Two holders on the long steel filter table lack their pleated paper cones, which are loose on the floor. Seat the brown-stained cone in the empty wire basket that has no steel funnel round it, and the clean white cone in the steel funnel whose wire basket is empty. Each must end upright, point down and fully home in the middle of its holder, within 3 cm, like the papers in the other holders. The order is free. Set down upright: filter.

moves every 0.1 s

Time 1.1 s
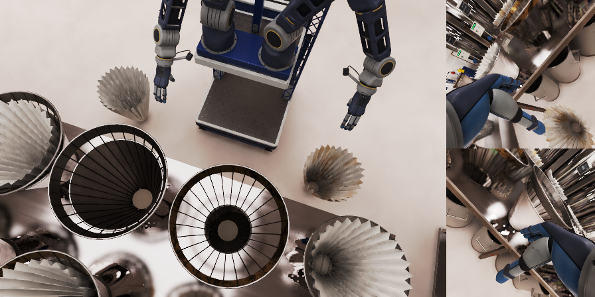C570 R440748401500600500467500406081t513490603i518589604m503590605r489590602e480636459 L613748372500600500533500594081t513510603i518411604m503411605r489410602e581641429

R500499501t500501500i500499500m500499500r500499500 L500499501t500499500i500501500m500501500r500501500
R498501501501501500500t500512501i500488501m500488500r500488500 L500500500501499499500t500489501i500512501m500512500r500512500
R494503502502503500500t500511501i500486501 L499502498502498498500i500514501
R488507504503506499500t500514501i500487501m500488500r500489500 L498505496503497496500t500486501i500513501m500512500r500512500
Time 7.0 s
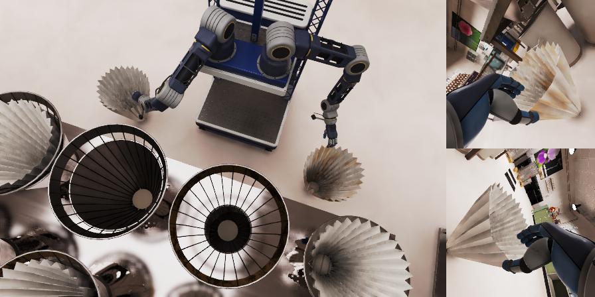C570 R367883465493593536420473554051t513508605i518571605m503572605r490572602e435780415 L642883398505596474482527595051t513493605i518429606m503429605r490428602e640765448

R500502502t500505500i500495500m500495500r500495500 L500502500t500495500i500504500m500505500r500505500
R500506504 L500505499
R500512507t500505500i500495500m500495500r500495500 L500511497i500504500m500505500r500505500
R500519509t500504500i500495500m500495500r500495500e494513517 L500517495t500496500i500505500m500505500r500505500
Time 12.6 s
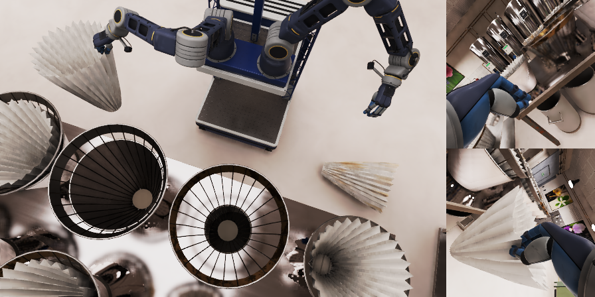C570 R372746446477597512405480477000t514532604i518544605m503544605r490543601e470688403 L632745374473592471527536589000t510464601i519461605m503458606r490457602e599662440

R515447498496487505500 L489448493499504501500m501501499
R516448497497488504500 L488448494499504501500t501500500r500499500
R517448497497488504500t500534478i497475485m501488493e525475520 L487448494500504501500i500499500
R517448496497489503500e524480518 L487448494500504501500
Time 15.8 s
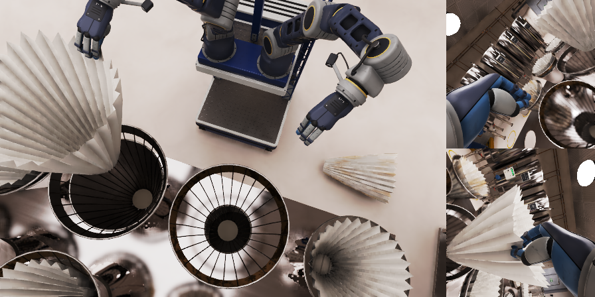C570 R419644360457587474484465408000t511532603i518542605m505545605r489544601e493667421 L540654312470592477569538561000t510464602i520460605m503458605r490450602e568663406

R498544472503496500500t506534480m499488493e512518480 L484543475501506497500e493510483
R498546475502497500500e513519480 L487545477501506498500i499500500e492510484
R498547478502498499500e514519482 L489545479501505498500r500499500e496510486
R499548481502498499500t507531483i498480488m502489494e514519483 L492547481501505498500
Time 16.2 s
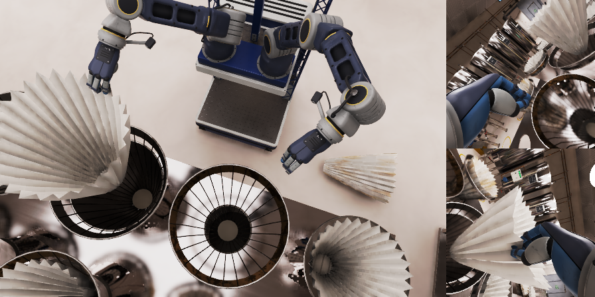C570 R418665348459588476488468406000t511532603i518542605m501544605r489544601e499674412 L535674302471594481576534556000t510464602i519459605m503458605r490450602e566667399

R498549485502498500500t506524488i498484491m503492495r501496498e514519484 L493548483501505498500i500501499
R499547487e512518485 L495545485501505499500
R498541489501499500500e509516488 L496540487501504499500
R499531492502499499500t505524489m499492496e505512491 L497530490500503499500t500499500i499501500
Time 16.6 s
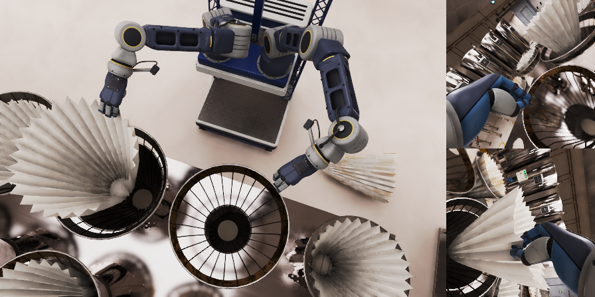C570 R417685343460589477490471405000t512532603i518543605m505545605r490544601e504682406 L533693295472595485580532551000t510464602i519460604m503458605r490449602e567672393

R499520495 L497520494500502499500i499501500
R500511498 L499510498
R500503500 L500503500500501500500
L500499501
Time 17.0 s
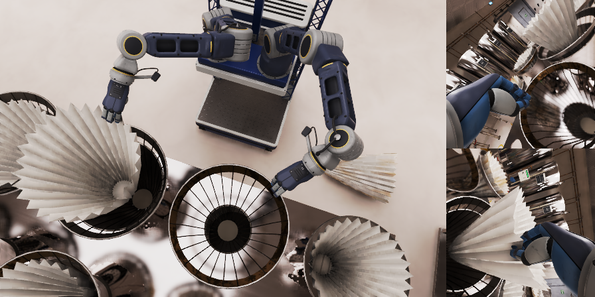C570 R417689341460589478490472405000t512532604i518542605m502544605r490543601e505684404 L532698294472595485581532549000t510464602i519460605m503458605r490449602e567674391

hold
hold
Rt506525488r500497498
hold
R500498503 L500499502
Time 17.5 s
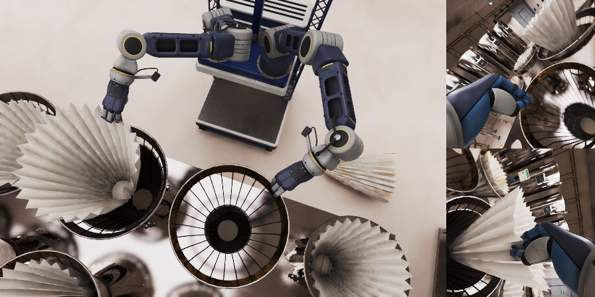C570 R417689341460589478490472405000t512532604i518542605m502544605r490543601e505684404 L532697294472595485581532549000t510464602i519460605m503458605r490449602e567674391

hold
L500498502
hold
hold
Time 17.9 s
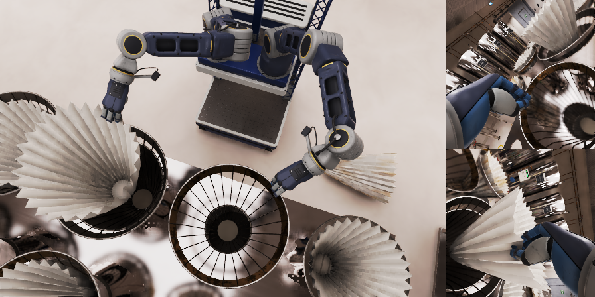C570 R417689342460589478490472405000t512532604i518542605m502544605r489543600e505684405 L532697294472595485581532549000t510464602i519460605m503458605r490449602e567674391

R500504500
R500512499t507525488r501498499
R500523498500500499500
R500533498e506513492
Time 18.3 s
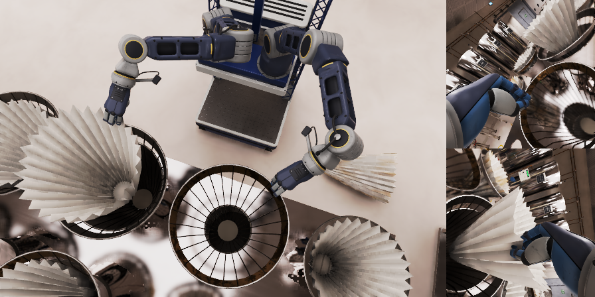C570 R417694341461589478490472405000t512532604i518543605m502544605r490544600e506685404 L532697294472595485581532549000t510464602i519460605m503458605r490449602e567674391

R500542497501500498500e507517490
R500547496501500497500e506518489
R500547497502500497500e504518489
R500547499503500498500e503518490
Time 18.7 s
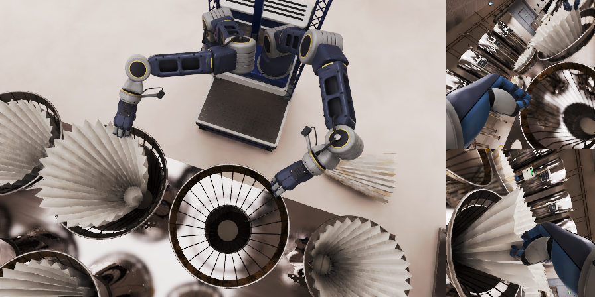C570 R417714339464591480489474404000t512532604i518543605m502544605r490544600e509693399 L532697294472595485581532549000t510464602i519460605m503458605r490449602e567674391

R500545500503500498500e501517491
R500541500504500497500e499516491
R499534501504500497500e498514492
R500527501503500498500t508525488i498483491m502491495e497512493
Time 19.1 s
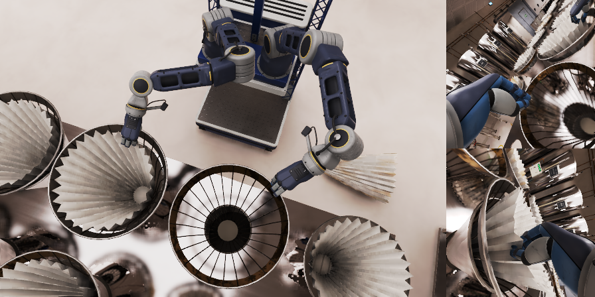C570 R417733339468593485488480403000t512532604i518543605m502544605r490544600e509700396 L532697294472595485581532549000t510464602i519460605m503458605r490449602e567674391

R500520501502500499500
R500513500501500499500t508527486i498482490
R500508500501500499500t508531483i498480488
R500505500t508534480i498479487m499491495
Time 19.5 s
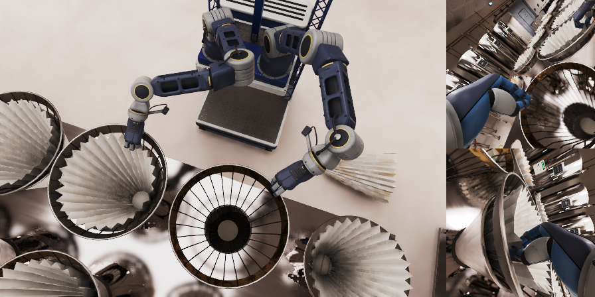C570 R417739339469594487488483402000t513531604i518542604m505543604r490542600e509702394 L532697294472595485581532549000t510464602i519460605m503458605r490449602e567674391

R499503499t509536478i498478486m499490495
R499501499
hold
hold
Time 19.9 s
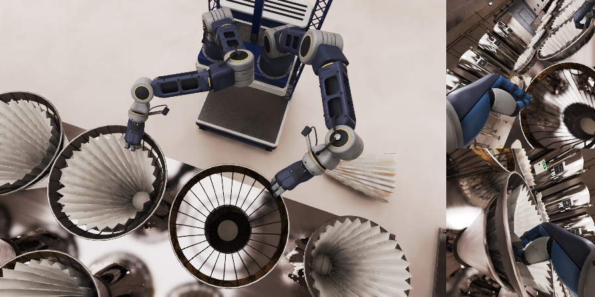C570 R417740339470594488488483402000t513531604i518542604m506543604r490542600e509703394 L532697294472595485581532549000t510464602i519460605m503458605r490449602e567674391

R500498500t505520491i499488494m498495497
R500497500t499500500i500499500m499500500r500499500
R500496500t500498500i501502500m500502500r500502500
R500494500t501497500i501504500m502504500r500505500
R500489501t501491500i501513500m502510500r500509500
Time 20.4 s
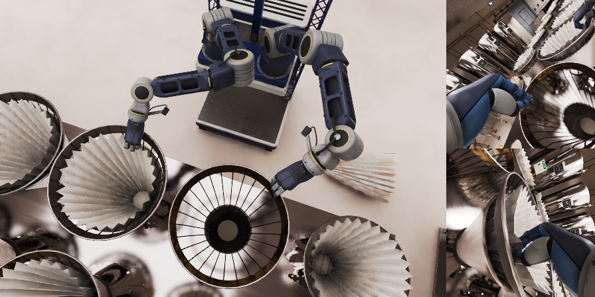C570 R417740339470594488488483402003t512528604i518543605m506544605r490543600e509702394 L532697294472595485581532549000t510464602i519460605m503458605r490449602e567674391

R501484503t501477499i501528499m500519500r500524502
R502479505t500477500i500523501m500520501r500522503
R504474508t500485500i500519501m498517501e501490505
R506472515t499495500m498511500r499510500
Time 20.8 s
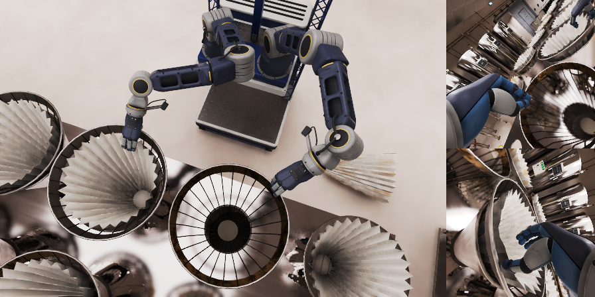C570 R418731340470594487488483402048t513507604i518569605m506566605r490567603e509698396 L532697294472595485581532549000t510464602i519460605m503458605r490449602e567674391

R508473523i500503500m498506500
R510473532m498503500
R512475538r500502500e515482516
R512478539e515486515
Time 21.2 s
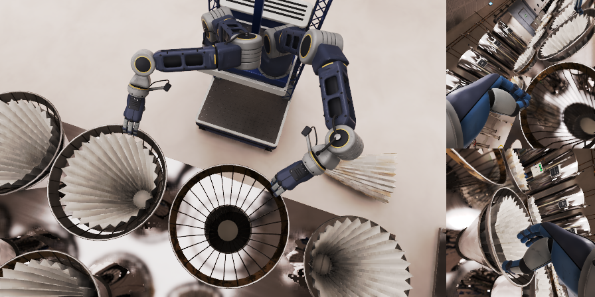C570 R422720353469594487488483402053t512506604i518572605m504572605r489572602e515690403 L532697294472595485581532549000t510464602i519460605m503458605r490449602e567674391

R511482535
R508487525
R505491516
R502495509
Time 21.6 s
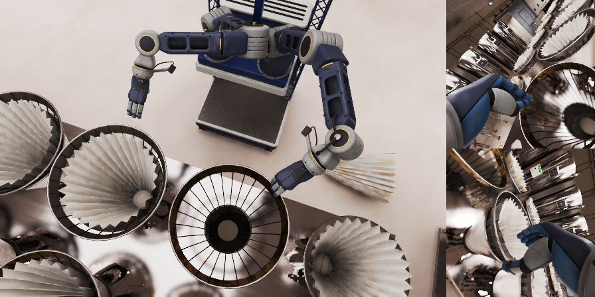C570 R426714364470594487488483402053t512506604i518572605m504572605r490572602e519685408 L532697294472595485581532549000t510464602i519460605m503458605r490449602e567674391

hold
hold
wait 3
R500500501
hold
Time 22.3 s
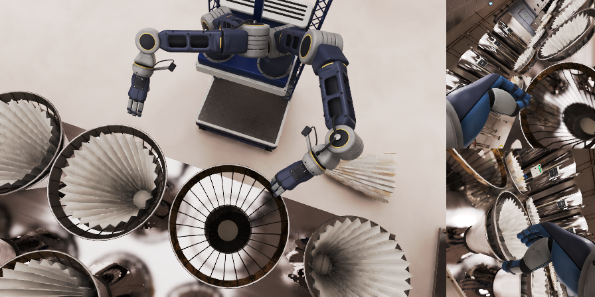C570 R426714365470594487488483402053t512506604i518572605m504572605r490572602e519685408 L532697294472595485581532549000t510464602i519460605m503458605r490449602e567674391

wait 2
Lt500501501i501498501m500501500
Lt499513504i502482504m499493502r500495501
Lt498539502i502458501m499465502r499481502
Lt500558492i501440489m499441493r499464498
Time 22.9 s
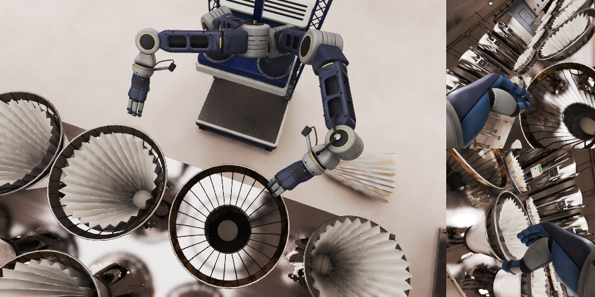C570 R426714365470594487488483402053t512506604i518572605m504572605r490572602e519685408 L532697294472595485581532549017t509476605i521443609m503449608r490444603e567674391

Lt500552486i498448482m501441484r500451489
Lt502536483i498465482m501463484r501458485
Lt506517489i497486489m501485490r501473487
Li499494495m500494495
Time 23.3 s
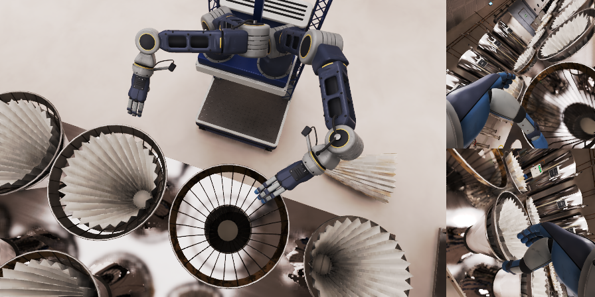C570 R426714365470594487488483402053t512506604i518572605m504572605r490572602e519685408 L532697294472595485581532549081t511529591i519392592m503392593r490393591e567674391

Lt502502498i499498498r500496497
L501499502
L505501504500499500500r500499499
L510504508500499499500t499500499
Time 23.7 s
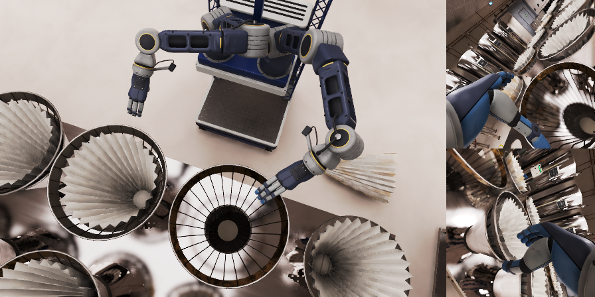C570 R426714365470594487488483402053t512506604i518572605m504572605r490572602e519685408 L533698294472595485581532550081t513531589i518390590m503389591r490389588e567674392

R501499502 L519508514500498499500
R501499503 L527512519500497499500
R501499504 L534517523500496498500
R501499505 L539521526500496497500
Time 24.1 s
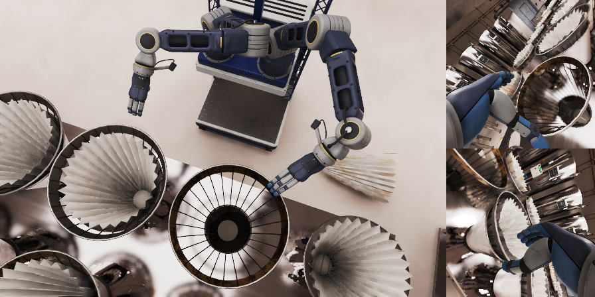C570 R426714365470594487488483402053t512506604i518572605m504572605r490572602e520685409 L544703302475595484579530553081t513531589i518390590m503389591r490389588e572667401

R502499505 L540523528499496498500
R502499504 L539525528499495498500e513488526
R501499504 L538528528500495497500
R501499505 L537529527500495497500
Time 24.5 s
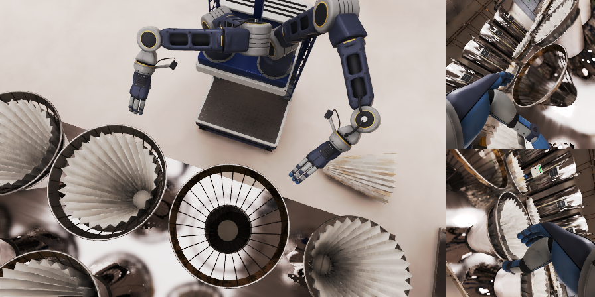C570 R427714367470594487488483402053t512506604i518572605m504572605r490572602e520685409 L561715313480596481576528558081t513531589i518390590m503389591r490389588e577661413

R501499505 L535531526499495498500
R501499504 L535533525499495498500
R501500504 L534534525499495498500
R501500505 L533535524500495498500
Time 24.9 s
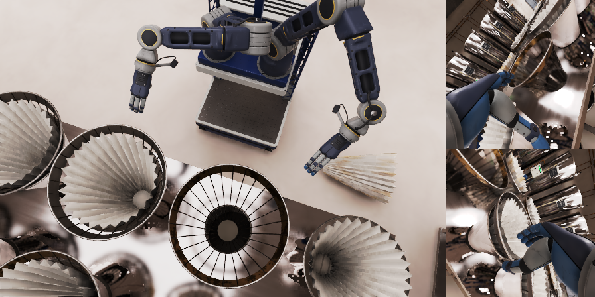C570 R427714368470594487488483402053t512506604i518572605m504572605r490572602e521684410 L577730324484596478572526564081t513531589i518390590m503389591r490389588e580660419

R501499505 L532537523500495498500
R501499504 L531538522499495497500e518505505
R501499504 L531539523499494497500
R501499504 L530539522500494498500
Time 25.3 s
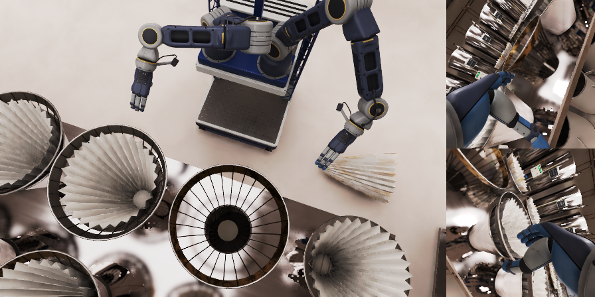C570 R428714370470594487488483402053t512506604i518572605m504572605r490572602e522684411 L591747333489597476568525569081t513531589i518390590m503389591r490389588e588662421

R501499505 L529540521500495498500
R501499505e501502498 L528540521500495497500
R501499505 L528541521500495497500
R501499504 L528541521500495497500
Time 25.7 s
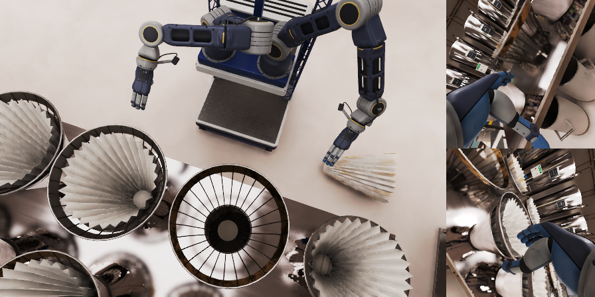C570 R428714371470594487488483402053t512506604i518572605m504572605r490572602e522684410 L603765342494597476563522574081t513531589i518390590m503389591r490389588e598667420

R501499504 L528541521500495497500e530520502
R501499505 L527541521500495497500
R501500505 L526542521500495497500
R501500504 L526542521500495497500
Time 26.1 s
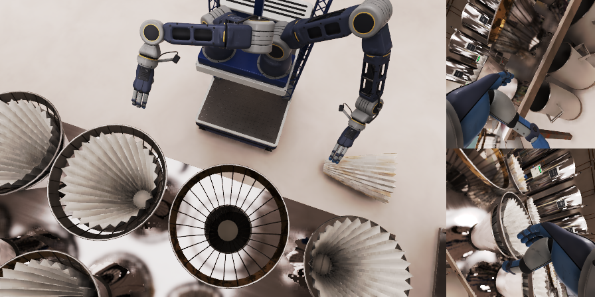C570 R429714373470594487488483402053t512506604i518572605m504572605r490572602e523684411 L615784351500597476558520579081t513531589i518390590m503389591r490389588e611676421

R501499504 L526542521501494496500
R501499504 L525543520501494496500e529529507
R501499504 L524543520501495496500e530532510
R501499505 L525542520500495496500e527533509
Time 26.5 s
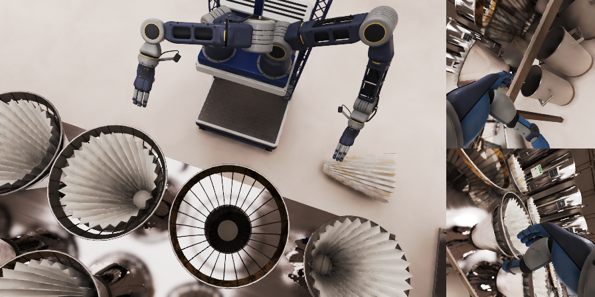C570 R429714374470594487488483402053t512506604i518572605m504572605r490572602e523684412 L627803360508597477552515584081t513531589i518390590m503389591r490389588e623689424

R501499505 L525542521500495496500e525534509
R501499504 L524543521501495496500e523536510
R501499504 L524544521501495496500
R501500505 L523544521501495496500
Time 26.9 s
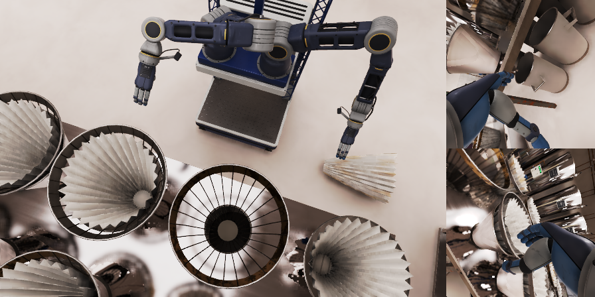C570 R430714375470594487488483402053t512506604i518572605m504572605r490572602e524684412 L638823369515597479547512588081t513531589i518390590m503389591r490389588e634705428

R501499505 L522543521501494495500
R501499505 L522543521501494495500
R501499505 L521544522501494494500
R501499505 L521544522501494494500
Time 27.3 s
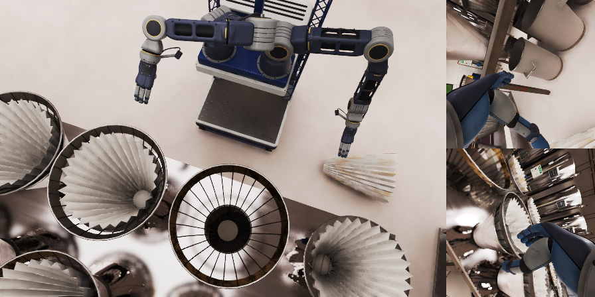C570 R430714377470594487488483402053t512506604i518572605m504572605r490572602e524683413 L648842378524596482539507592081t513531589i518390590m503389591r490389588e640722432

R501499504 L520544522501494494500e508540509
R501499504 L519544522501494494500e506542509
R501499504 L517540520501495494500e504537507
R500499504 L515534517501496495500e501533505
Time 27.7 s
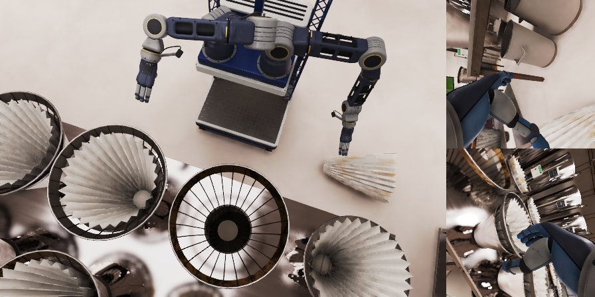C570 R431714378470594487488483402053t512506604i518572605m504572605r490572602e525683413 L656862387533594487532502595081t513531589i518390590m503389591r490389588e642739436

R500499503 L511524512501496496500e500523504
R500500503 L506516509501497497500e499514501
L503508505
hold
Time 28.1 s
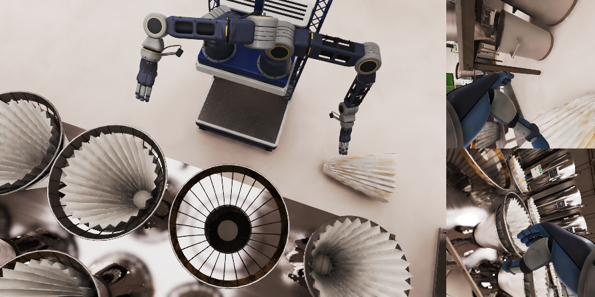C570 R431714379470594487488483402053t512506604i518572605m504572605r490572602e525683413 L660869391537592489528500596081t513531589i518390590m503389591r490389588e642747437

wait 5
L499499500
hold
hold
hold
L500500500
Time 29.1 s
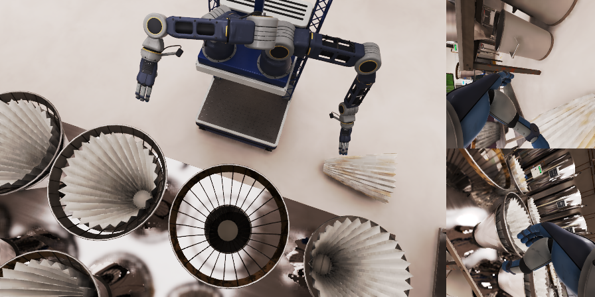C570 R431714379470594487488483402053t512506604i518572605m504572605r490572602e525683413 L660870391537592489528500596081t513531589i518390590m503389591r490389588e642747436

R500502501e500505500 L500502500e500503501
R500505501e500508500 L500505501
R500508502e500510500 L500508501e500509501
R500511502e500512500 L500511501e500512500
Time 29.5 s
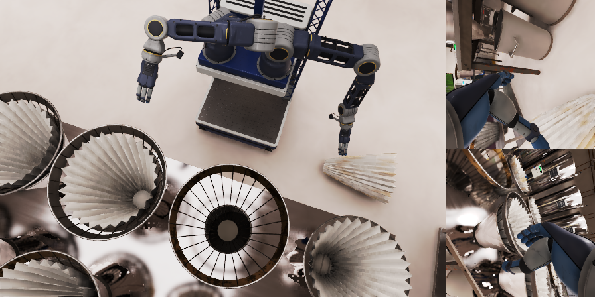C570 R431717379470594487488483402053t512506604i518572605m504572605r490572602e525685413 L660873391537592489528500596081t513531589i518390590m503389591r490389588e642749437

R500515501e500516500 L500515501e500516500
R499518501e499519500 L500517501e500518500
R499520501e499521500 L500520500e500521500
R500523502e500522500 L500523500e500524500
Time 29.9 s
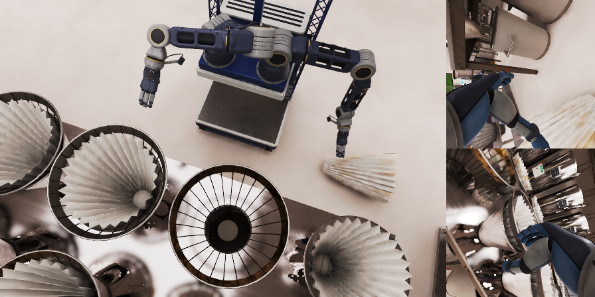C570 R431726379470594487488483402053t512506604i518572605m504572605r490572602e525694413 L660882391537592489528500596081t513531589i518390590m503389591r490389588e642757437

R500526502e501522499 L500525501e499527499
R500523501e500521499 L500522501e500523499
R500520501e500520500 L500520500e500521500
R500519501e500520500 L500519500e500520500
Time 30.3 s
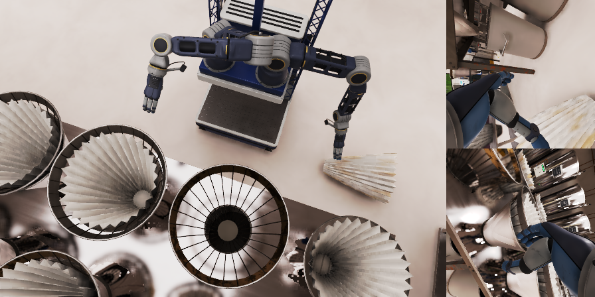C570 R431736379470594487488483402053t512506604i518572605m504572605r490572602e525703413 L660892391537592489528500596081t513531589i518390590m503389591r490389588e642768437

R500519501e500520500 L500519501e500520500
R499519501e500520500 L500519501e500520500
R499519502e499520500 L500518501e500520500
R500519502e500520500 L500519500e500520500
